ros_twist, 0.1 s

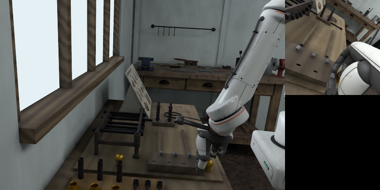R 392 89 42, 9 -9 -99, -5 -99 9, 9, tips 24 45 155, 25 88 157, 9 61 105, -14 57 94, -30 56 84. Base. Camera 476 891 481, 15 -96 -26, -98 -16 5

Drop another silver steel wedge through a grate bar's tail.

twist: {linear: {x: 0.000, y: 0.000, z: 0.000}, angular: {x: 0.00, y: 0.00, z: 0.00}}
gripper: {position: 0.006}
thumb: {thumb_x: -0.001, thumb_y: 0.033, thumb_z: 0.008}
index: {index_x: 0.003, index_y: -0.025, index_z: 0.001}
middle: {middle_x: 0.000, middle_y: 0.000, middle_z: 0.000}
ring: {ring_x: 0.000, ring_y: 0.000, ring_z: 0.000}
little: {little_x: 0.000, little_y: 0.000, little_z: 0.000}
cmd_vel: {linear: {x: 0.000, y: 0.000}, angular: {z: 0.00}}
